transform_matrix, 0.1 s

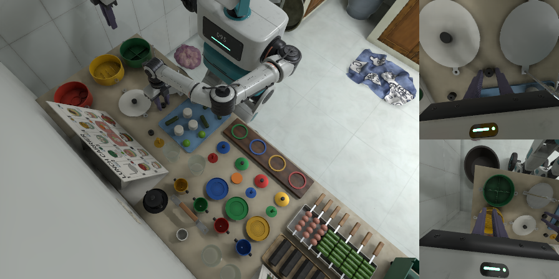R 351 -452 214, 0 0 -100, 0 100 0, 17. L 408 -99 14, 0 0 -100, -100 0 0, 36. Base. Camera 750 466 1045, -32 -26 -91, -69 73 4
right matrix: -1.000 0.002 0.001 0.351 0.002 1.000 0.000 -0.452 -0.001 0.000 -1.000 0.214; gripper: 0.017
left matrix: -0.001 -1.000 0.001 0.408 -1.000 0.001 0.003 -0.099 -0.003 -0.001 -1.000 0.014; gripper: 0.036
base: 0.000 0.000 0.000

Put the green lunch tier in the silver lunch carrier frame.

right matrix: -1.000 0.019 0.001 0.350 0.019 1.000 0.000 -0.455 -0.001 0.000 -1.000 0.212
